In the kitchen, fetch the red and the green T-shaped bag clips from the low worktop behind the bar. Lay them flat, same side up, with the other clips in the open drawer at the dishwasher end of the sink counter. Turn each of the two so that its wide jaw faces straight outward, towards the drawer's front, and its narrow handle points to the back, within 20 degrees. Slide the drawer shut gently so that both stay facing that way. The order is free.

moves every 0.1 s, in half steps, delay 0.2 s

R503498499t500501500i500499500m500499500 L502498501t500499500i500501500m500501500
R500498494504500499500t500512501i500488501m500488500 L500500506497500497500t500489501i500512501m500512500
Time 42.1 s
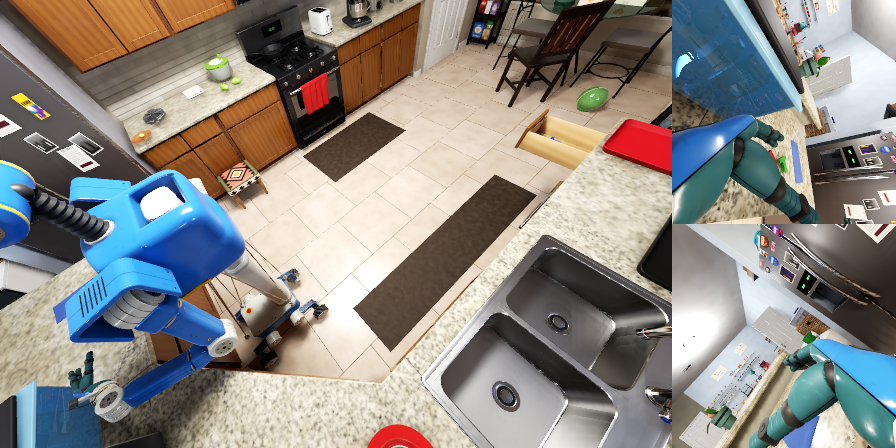C556 R179688384470483406405500530096t515488623i521606624m504606625e295677429 L249687249443483581578457545096t515512623i521394624m504394625e361706270

R497498484511500497500t500511501i500487501 L496500518492498491500i500513501
R495496471519500494500t500514501i500487501m500488500 L490502528487496487500t500485501i500513501m500512500
R492496460527502490500t500513500i500488500m500488500 L487504538483494482500t500487500i500512500m500512500
R491498451534502488500t500513500i500489500m500488500 L488510542479496476500t500487500i500511500m500512500
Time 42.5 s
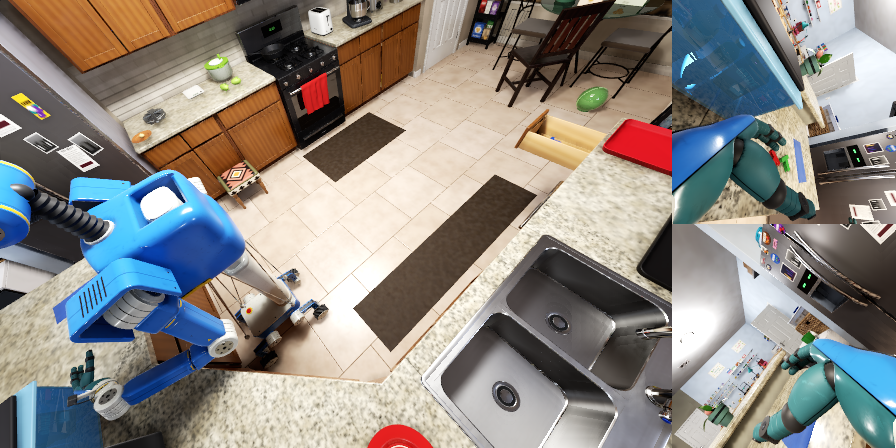C556 R178688382470488405405500530081t515498624i521594625m504596625e295676430 L248688251442487581576455547082t515502624i521406625m504404625e361705270

R491498444538502487500t500512500i500490500m500488500 L491514539476496471500t500488500i500510500m500512500
R488498441539500486500t500512500i500489500m500488500 L494522517475498468500t500488500i500511500m500512500
R489498439539502486500t500504500i500497500m500499500 L495532490476498465500t500496500i500503500m500501500
R487498439539502486500t501517497i500488498m500495499 L487536481475496466500t501483497i500512498m500505499
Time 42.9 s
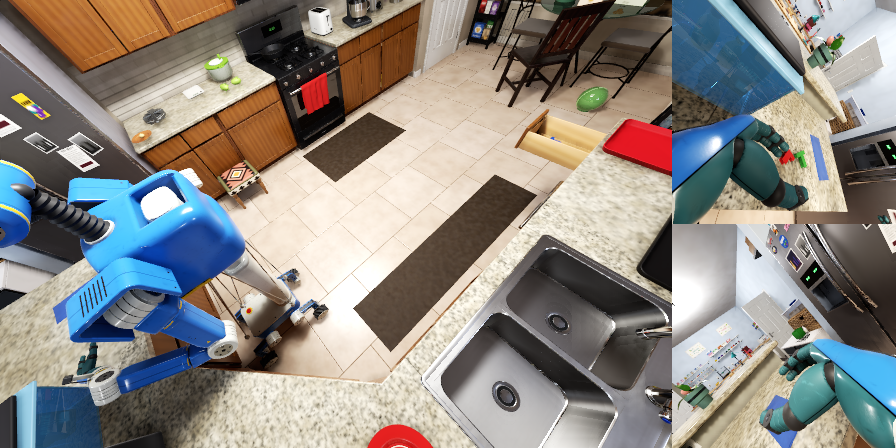C556 R177689373469512406405500531053t515513624i521581626m504582625e291668436 L246691259440509579566451556053t515487624i521419626m504418625e363705268

R487498439538502487500t500502500i500497500m500496500 L476530490474490470500t500498500i500503500m500504500
R487498439538500487500t500507499i500492499m500495499e391426529 L468522508473486474500t500494499i500506499m500505499
R489500439539500486500t501518495i499486497m500490498e383430516 L464516520472484476500t501483496i499513497m500509498
R489500439539502486500t500497500i500502500m500499500e377440501 L462514525472484478500t500503500i500498500m500501500
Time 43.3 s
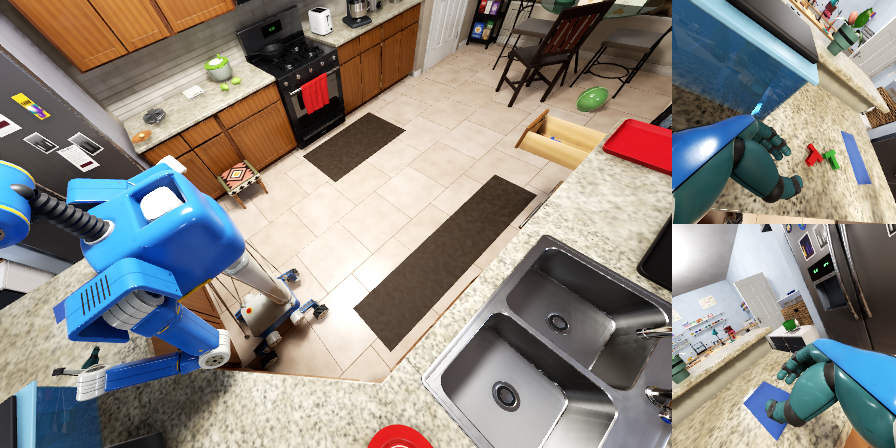C556 R174690362470535411405501532034t516525623i521571625m504577625e276655445 L243698256441532574554447565034t516475623i521429625m504424625e358704261

R487500437541502486500t500493501e367442487 L459512528472484478500t499507501
R488500435541502486500e358438471 L458510530470484477500
R488500435541500486500 L457510534470482477500e421500503
R490500442536500487500 L456510536469482479500e418490481
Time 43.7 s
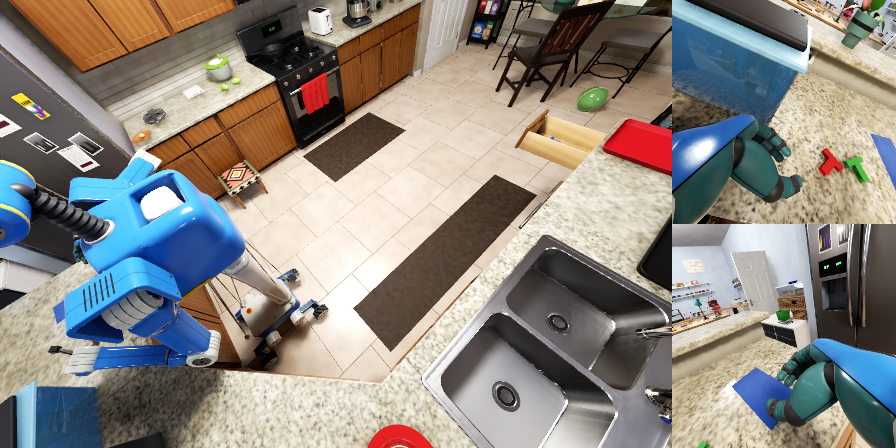C556 R172692350475562426406501533034t515524623i521572625m504573625e252643446 L234703261441556558536455581035t515477624i521428625m504427625e347706261

R492498453531500489500 L456510538469482479500e410478461
R495498465523502493500 L456510538469482479500e399468456
R497496472518500496500 L457510540470480477500e389464471
R496496473516500495500 L456510542470480477500e388466500
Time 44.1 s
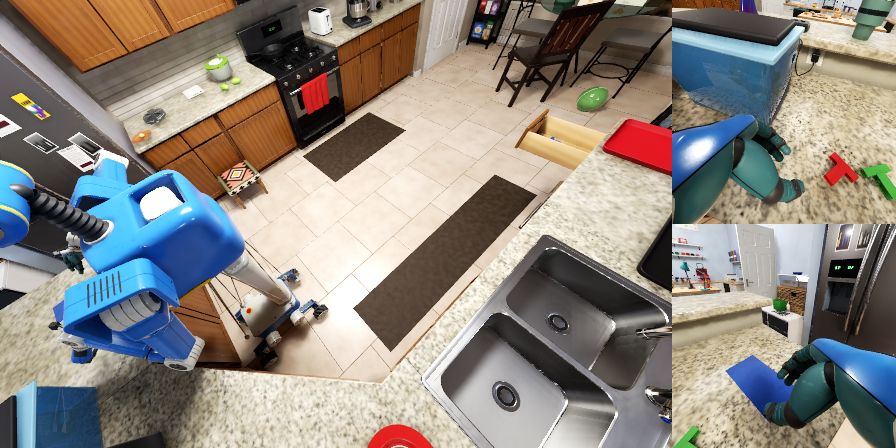C556 R170694340480578441406501534038t515520624i521573625m504574625e227630436 L226706266444573540522467592039t515480624i521426625m504426625e331704258

R495498471520500492500 L456508544471480480500e393470530
R494500466522502492500 L456508542473482480500
R496500463522500492500 L459508539475484481500e413466540
R497498465519500494500 L469506530480488485500e431468530
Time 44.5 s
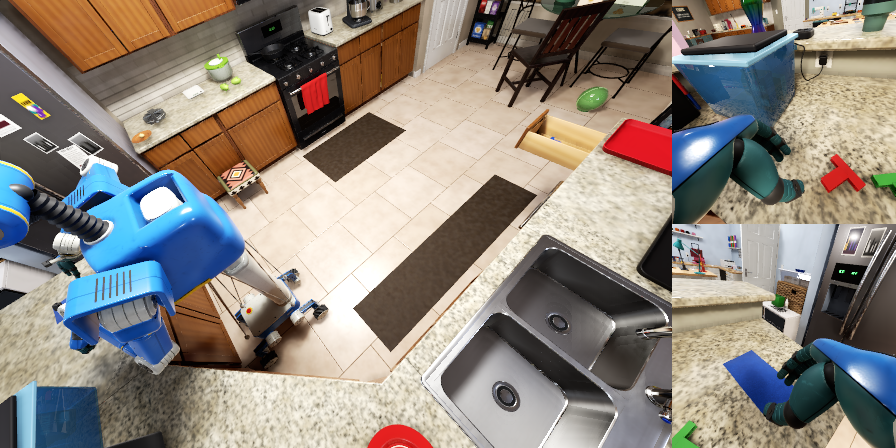C556 R168694335482586451406500535038t515520624i521573625m504574625e217630428 L217709273453586516505484599039t515480624i521426625m504426625e310698256

R499496472515500494500 L480504521487492489500
R502496482509500497500 L490500509491494495500
L499498504
R505496497 L504496501
